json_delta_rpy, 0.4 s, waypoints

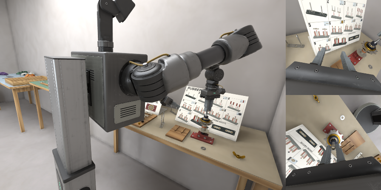R 578 -243 199, -1 0 -100, -95 30 1, 16. L 574 -24 161, 76 -42 -49, -48 -88 0, 50. Base. Camera -235 -571 488, 64 72 -27, 76 -65 5

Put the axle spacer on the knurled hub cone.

{"right": {"position": {"x": -0.7, "y": 0.8, "z": -4.9}, "grip": 0.08}, "left": {"position": {"x": -0.1, "y": 0.3, "z": 0.1}}}
